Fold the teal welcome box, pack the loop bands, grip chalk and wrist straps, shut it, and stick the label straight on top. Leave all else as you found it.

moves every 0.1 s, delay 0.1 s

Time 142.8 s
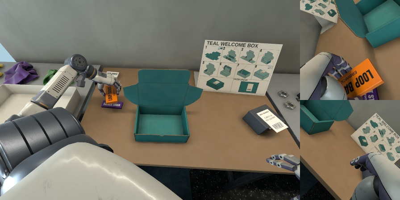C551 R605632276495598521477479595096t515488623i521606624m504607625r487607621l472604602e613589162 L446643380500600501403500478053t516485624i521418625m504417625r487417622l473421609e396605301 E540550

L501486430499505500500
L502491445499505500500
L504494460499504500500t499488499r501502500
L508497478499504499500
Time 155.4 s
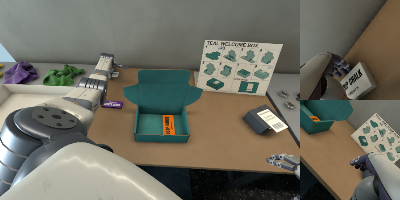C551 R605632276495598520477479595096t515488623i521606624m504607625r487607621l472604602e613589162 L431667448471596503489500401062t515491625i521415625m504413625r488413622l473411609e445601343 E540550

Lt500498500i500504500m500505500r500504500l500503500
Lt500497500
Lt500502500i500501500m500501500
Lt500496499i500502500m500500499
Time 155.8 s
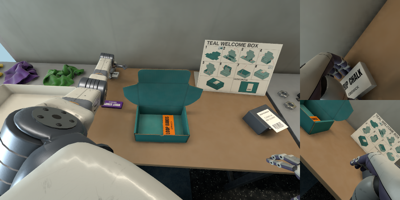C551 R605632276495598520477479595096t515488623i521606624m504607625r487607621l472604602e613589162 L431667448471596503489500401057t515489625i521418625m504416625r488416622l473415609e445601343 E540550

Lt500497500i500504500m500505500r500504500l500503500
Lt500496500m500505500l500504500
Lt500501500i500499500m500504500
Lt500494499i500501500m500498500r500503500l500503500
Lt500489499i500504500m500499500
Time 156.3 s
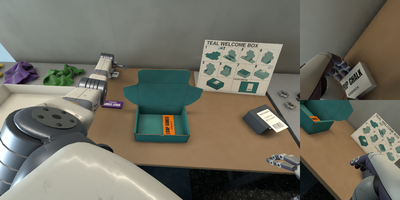C551 R605632276495598520477479595096t515488623i521606624m504607625r487607621l472604602e613589162 L431667448471596503489500401053t515488625i521420625m504420625r488421622l473420610e445601343 E540550

Lt500485498i500507499m500501499
Lt500487498r500502499
Lt500487498i500509499m500504499r500503499l499502500
Lm500504500
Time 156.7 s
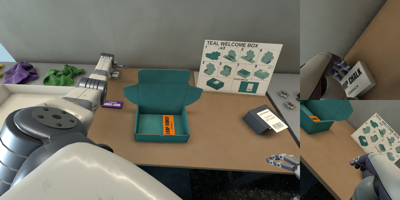C551 R605632276495598520477479595096t515488623i521606624m504607625r487607621l472604602e613589162 L431667448471596503489500401050t515485624i521420625m504419625r487422621l473422610e445601343 E540550

Lr500502500
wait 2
L500490500
L500479500
L500473500
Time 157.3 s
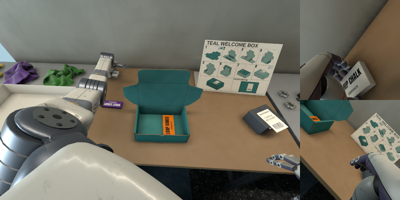C551 R605632276495598520477479595096t515488623i521606624m504607625r487607621l472604602e613589162 L431666447470595503489500401050t515485624i521420625m504419625r487423622l472423610e445601342 E540550

L499475499
L500479497500501500500
L501482492500502500500
L502484482500504499500
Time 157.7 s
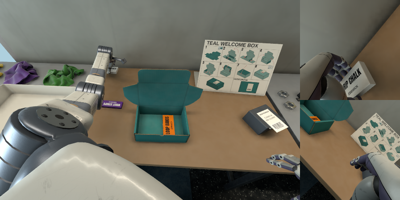C551 R605632276495598520477479595096t515488623i521606624m504607625r487607621l472604602e613589162 L431655447471595504488500401050t515485624i521420625m504419625r487423622l472423610e442604340 E540550

L503485470500507499500
L505486456500510500500
L507486446500512500500
L509487437499514500500e473530449
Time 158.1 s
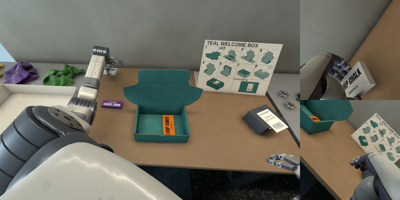C551 R605632276495598520477479595096t515488623i521606624m504607625r487607621l472604602e613589162 L432649434471595507478501403050t515485624i521420625m504419625r487424621l472423610e434614329 E540550

L510487431499516500500e474526445
L512488425499518500500e474522441
L513488422499520500500e474516439
L514489419499521499500e475512438
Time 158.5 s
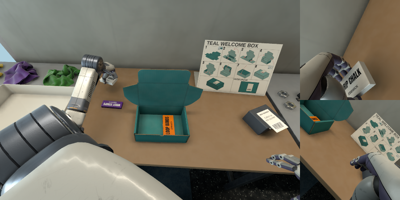C551 R605632276495598520477479595096t515488623i521606624m504607625r487607621l472604602e613589162 L437644406473595514456501410050t515485624i521420625m504419625r487424621l472423610e423625307 E540550

L515490420499521499500e478507439
L517492422499521500500e481502440
L519492426499521500500e484497443
L521493432499521500500e487494448
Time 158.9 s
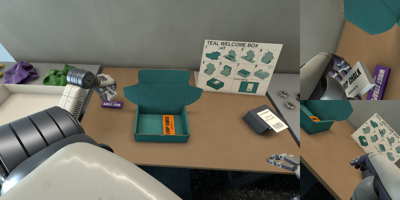C551 R605632276495598520477479595096t515488623i521606624m504607625r487607621l472604602e613589162 L442640379477595520435501424050t515485624i521420625m504419625r487424621l472423610e415628282 E540550

L522494439499521499500e489492455
L523496449499520499500e491492465
L524497458499519500500e493492475
L525498472499517500500
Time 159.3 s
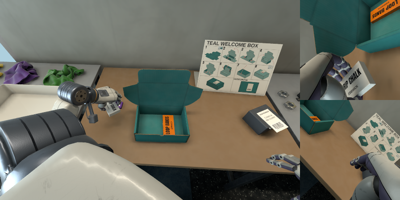C551 R605632276495598520477479595096t515488623i521606624m504607625r487607621l472604602e613589162 L452637352485595526415500448050t515485624i521420625m504419625r487424621l472423610e410625263 E540550

L528499483499516499500
L532501493499515499500
L536502497499515500500
L541503498500514500500
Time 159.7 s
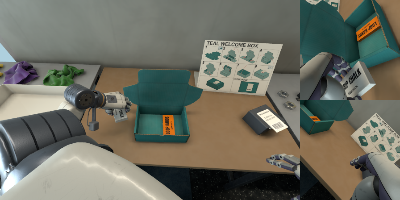C551 R605632276495598520477479595096t515488623i521606624m504607625r487607621l472604602e613589162 L465637346491596528405500468050t515485624i521420625m504419625r487424621l472423610e408624263 E540550

L546504498500514500500e511509530
L551505498500514499500t502488499i499509499m500504499
L554505499500514499500
L556507500500514499500
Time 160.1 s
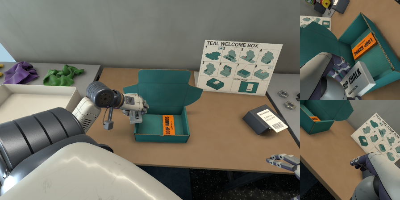C551 R605632276496598520477479595096t515488623i521606624m504607625r487607621l472604602e613589162 L481638345495596529401500485050t515485624i521420625m504419625r487424621l472423610e412627275 E540550

L554507501500513500500e529511536
L536505501500509500500
hold
hold
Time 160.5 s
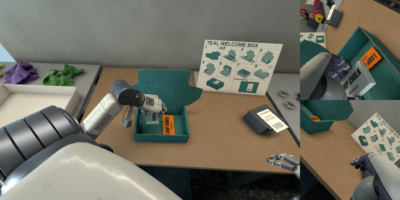C551 R605632276495598520477479595096t515488623i521606624m504607625r487607621l472604602e613589162 L501641345500596530400499502050t516485624i521420625m504419625r487424621l472423610e421631288 E540550

Lt499488498r501501500
hold
hold
L501517500
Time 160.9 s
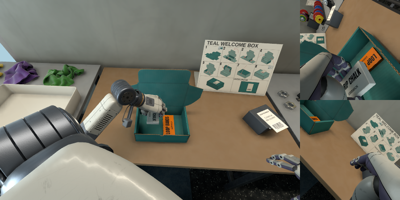C551 R605632276495598520477479595096t515488623i521606624m504607625r487607621l472604602e613589162 L501641345501596530400500503050t515485624i521420625m504419625r488424621l472423610e422631288 E540550

L500532499
L499540499
L500535499
L500530500e501502485
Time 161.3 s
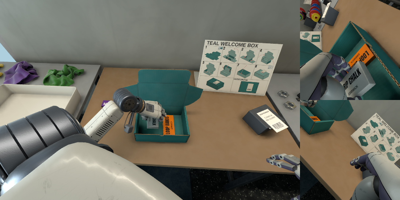C551 R605632276495598520477479595096t515488623i521606624m504607625r487607621l472604602e613589162 L501653345501596529400500503050t515485624i521420625m504419625r488424621l472423610e420631283 E540550

L500525500
L500521500
L500518499
L500513499
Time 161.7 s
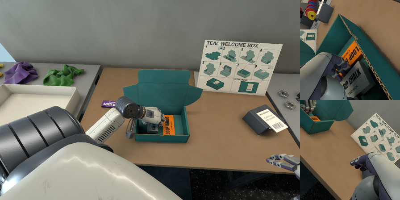C551 R605632276495598520477479595096t515488623i521606624m504607625r487607621l472604602e613589162 L501663345501596529400500503050t515485624i521420625m504419625r488424621l472423610e421632279 E540550

L500509500t501490499i500507499m500503499
Lt500497500i500502500m500501500
Lt500501500i500499500m500499500r500499500l500499500
Lt500501500i500498500m500498500r500498500l500498500
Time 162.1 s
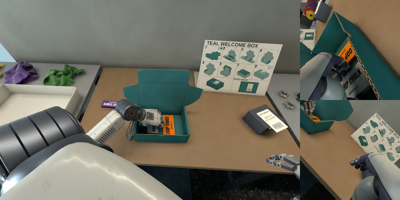C551 R605632276495598520477479595096t515488623i521606624m504607625r487607621l472604602e613589162 L501666345501595530400500503052t515486624i521420625m504419625r488425621l472423610e420632278 E540550

Li500499500
Lt500502500i500498500m500497500r500496501l500497500
Lt499504500i500497500m500498500r500495501l500496500
Lr500495500
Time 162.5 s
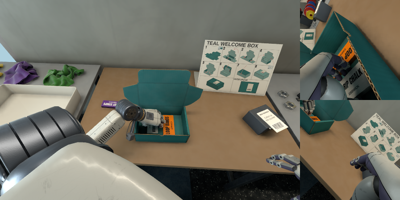C551 R605632276495598520477479595096t515488623i521606624m504607625r487607621l472604602e613589162 L501666345501595530400500503056t515488624i521417625m504416625r488422621l472420610e420632277 E540550

Lt500502500i500499500
Lt500501500r500496500l500495500
L500500500t500504500i500497500m500496500r500493500l501495500
Ll501496500
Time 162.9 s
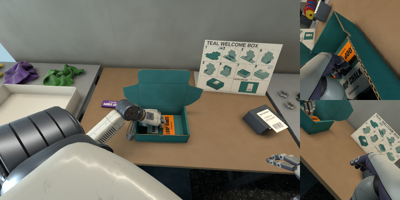C551 R605632276495598520477479595096t515488623i521606624m504607625r487607621l472604602e613589162 L501666345501596530400500503060t515491624i521415625m504416625r488416621l472415610e421632277 E540550

hold
Ll500497499
hold
hold
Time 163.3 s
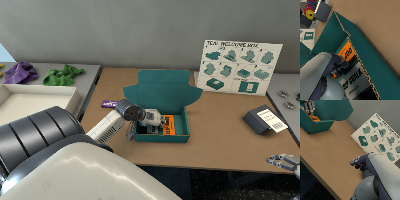C551 R605632276495598520477479595096t515488623i521606624m504607625r487607621l472604602e613589162 L501666345501596530400500503067t515494624i521413625m504412625r488412621l473411609e420632277 E540550

L500479500
L500459500e500499513
L500449500e502499519
L500455500e503499520
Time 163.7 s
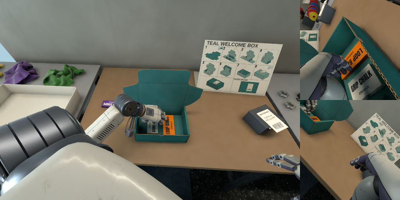C551 R605632276495598520477479595096t515488623i521606624m504607625r487607621l472604602e613589162 L501658345501595530400500503067t515494624i521413625m504412625r488412621l473409609e420631280 E540550

L500463501
L499473500499499500500t500501500i500499500m500499500
L493484500499497500500
L484489501499494499500t500501500i500498500m500499500r500498500l500499500
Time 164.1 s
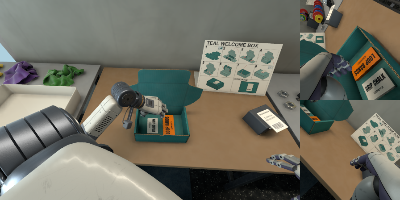C551 R605632276495598520477479595096t515488623i521606624m504607625r487607621l472604602e613589162 L501642345501596529400500502068t515495624i521412625m504412625r488412621l473409609e421631287 E540550

L471493501498490498500
L460494501498486498500t500502500i500498500m500499500l500499500e484496471
L450495501497481498500e484495461
L444495501496478497500t500502500m500498500r500499500l500499500e486494457
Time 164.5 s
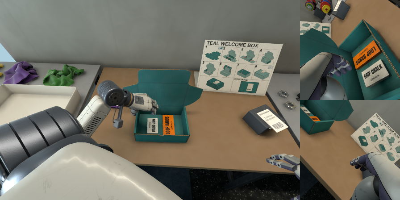C551 R605632276495598520477479595096t515488623i521606624m504607625r487607621l472604602e613589162 L488639345499596527401503486071t515496624i521410625m504411625r488410621l473408608e416629281 E540550

L440496502496476497500i500499500e489493457
L439497502496475497500t500502500i500498500m500498500r500498500l500498499
L442497502496474497500t500501500
L448498502496474497500t500502500m500498500r500498500l500498499
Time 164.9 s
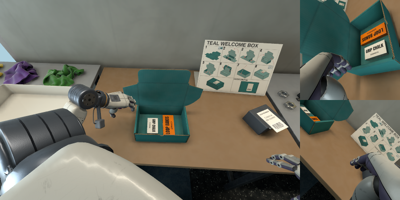C551 R605632276495598521477479595096t515488623i521606624m504607625r487607621l472604602e613589162 L467637345496598521409505458074t515498624i521409625m504409625r488409621l473407608e412627264 E540550

L457499502496475497500t500501500i500499500l500499500
L466500503496477497500
L477501505496480497500
L485503509496482498500e504502502
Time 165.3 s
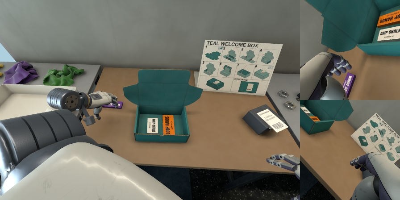C551 R605632276495598521477479595096t515488623i521606624m504607625r487607621l472604602e613589162 L449637346495599514429506430077t515499624i521408625m504407625r488407621l472405607e413626254 E540550

L490506517497482498500e498501510
L492509524497482498500e500504518
L494513532497482498500
L495516538497483498500
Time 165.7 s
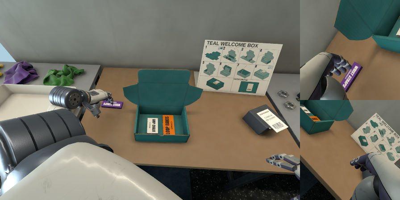C551 R605632276495598520477479595096t515488623i521606624m504607625r487607621l472604602e613589162 L444640353496600507452504412077t515499624i521407625m504407625r488407621l473406607e414627257 E540550

L497519544497482498500
L498520547497482498500
L500521550498482498500
L501521549498484498500
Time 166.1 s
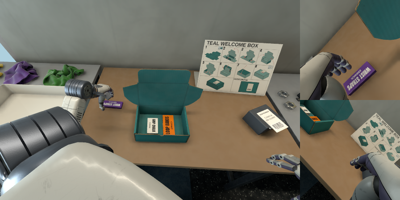C551 R605632276495598520477479595096t515488623i521606624m504607625r487607621l472604602e613589162 L442647371498600501476501403077t515499624i521407625m504407625r488407621l473406607e420632271 E540550

L501514532499489499500
L500506513
hold
hold
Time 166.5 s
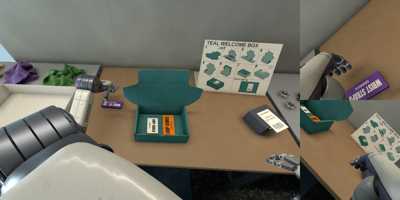C551 R605632276495598520477479595096t515488623i521606624m504607625r487607621l472604602e613589162 L442652381500600500489500401077t515499624i521407625m504407625r488407621l473406607e426634282 E540550

hold
hold
L501513500500499500500t500499500i500501500m500501500r500502500l500502501
L501525500500498500500t500495500i500503500m500502500r500504500l500504501
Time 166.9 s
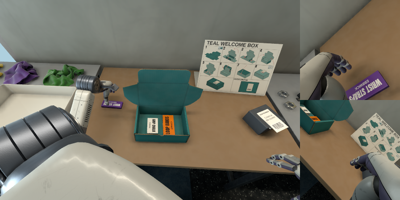C551 R605632276495598520477479595096t515488623i521606624m504607625r487607621l472604602e613589162 L442652381500600500489500401077t515499624i521407625m504407625r488407621l473406607e426634282 E540550

L500530499500498500500t500496500i500504500m500505500l500503501
L500526500t500496500m500502500r500505500l500503501
L500522500t500497500i500504500m500504500
L500518500t500496500m500501500
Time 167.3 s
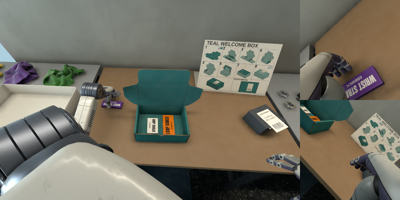C551 R605632276495598520477479595096t515488623i521606624m504607625r487607621l472604602e613589162 L443663381500600500491500400068t515495624i521411625m504411625r488412621l473410609e428635279 E540550

L500511500t500499500m500503500
Lt500495500i500503500
Lt500501500i500500501
Lt500498500i500503500m500504500r500503500l500503500
Lt500496500i500503500m500502500
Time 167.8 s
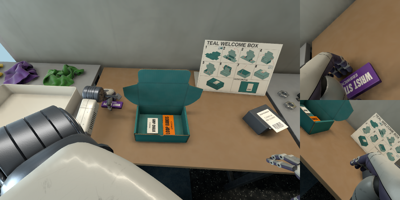C551 R605632276495598520477479595096t515488623i521606624m504607625r487607621l472604602e613589162 L443667381500600500491500400061t515491624i521415625m504414625r488414621l473411609e429635278 E540550

Lt500498500i500502500m500502500
Lt500496500i500501500m500501500
Li500503500m500504500r500504500l500504500
Lt500496500i500502500m500501500
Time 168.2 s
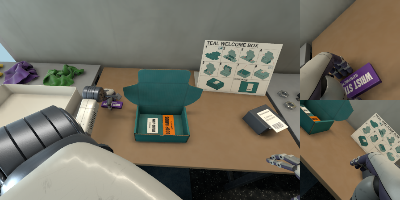C551 R605632276495598520477479595096t515488623i521606624m504607625r487607621l472604602e613589162 L443667381500600500491500400056t515488624i521417626m504416625r488416621l473414609e429636278 E540550

Lt500499500i500502500m500503500
Lt500496500i500502500m500501500
Lt500497500i500504500m500504500r500503500l500503500
Li500502500m500501500
Lt500493499i500504499m500503500
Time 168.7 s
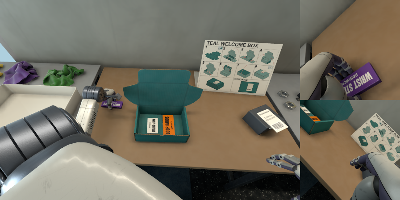C551 R605632276495598520477479595096t515488623i521606624m504607625r487607621l472604602e613589162 L443667381500600500491500400047t515483624i521422626m504421625r488421621l473420609e429636278 E540550

Lt500498500i500502500m500501500
Lt500494500i500504500m500502500r500505500l500505500
Lt501490498i500507499m500503499
Lt501488498r500501500
Lt501487498i500508499m500504500r500501500l500503500
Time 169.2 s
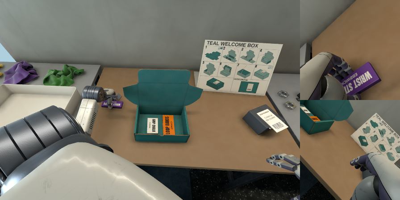C551 R605632276495598520477479595096t515488623i521606624m504607625r487607621l472604602e613589162 L443667381500600500491500400042t515480624i521424625m504423625r488425622l473425609e429635278 E540550

Lt500488498m500503500
hold
hold
L500491500
L500481500
